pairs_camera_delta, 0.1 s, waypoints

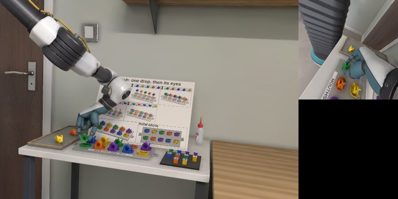R -241 139 1026, -13 98 -15, -97 -10 21, 11, tips 15 29 124, 15 65 126, 6 45 63, -10 43 56, -22 42 51. Base. Camera 336, 6 -99 -13

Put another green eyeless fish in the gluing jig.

position x=+0 y=+1 z=+1 rotation rx=-0.1 ry=-0.3 rz=-0.2 grip=-11 thumb thumb_x=+1 thumb_y=+12 thumb_z=-3 index index_x=+2 index_y=-12 index_z=-3 middle middle_x=+0 middle_y=+0 middle_z=+1 ring ring_x=+0 ring_y=+0 ring_z=+0 little little_x=+1 little_y=-1 little_z=+0 | base forward=+0 left=+0 turn_left=+0.0
